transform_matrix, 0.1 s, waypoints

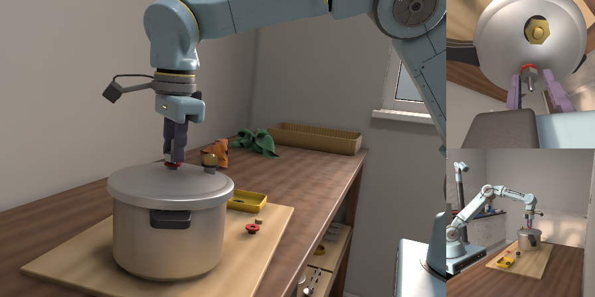R 552 312 194, 1 0 -100, -79 61 -1, 34. Camera 220 852 335, 40 -89 -21, -90 -42 8
matrix: -0.612 -0.791 0.009 0.552 -0.791 0.612 -0.002 0.312 -0.004 -0.008 -1.000 0.194; gripper: 0.034

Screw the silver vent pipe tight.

matrix: -0.012 -1.000 0.008 0.557 -1.000 0.013 0.003 0.320 -0.004 -0.008 -1.000 0.195
